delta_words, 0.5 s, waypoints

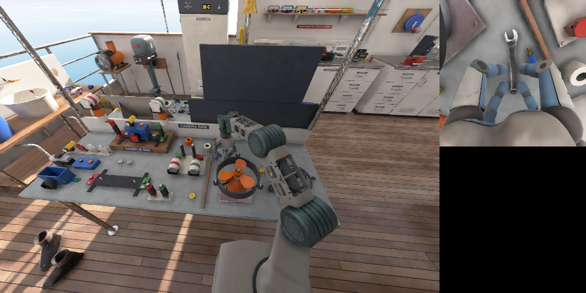R 32 684 608, 0 100 0, -10 0 99, 36, tips 0 -28 157, 28 0 158, 0 28 158, -28 0 158. Base. Head 9 45. Camera 736, 0 71 71, 100 0 0

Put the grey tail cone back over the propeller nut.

R right 13 up 121 near 8 ccw 1 open 13t500493500i506500499m500507499r493500499 B500500500
